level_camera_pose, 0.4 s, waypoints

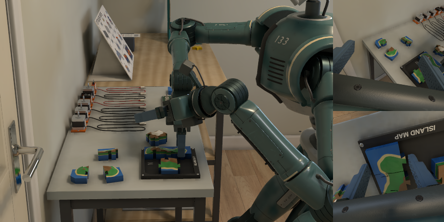R 44 641 1388, -1 100 0, 3 0 -100, 65. L -19 427 1115, -72 40 57, 65 10 76, 110. Base. Camera 673, 0 35 94, 100 0 0
R511660597499600500503500400065 L495607529428540557565510576110 B500500500

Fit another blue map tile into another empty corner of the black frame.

R502652592509600497460501408069
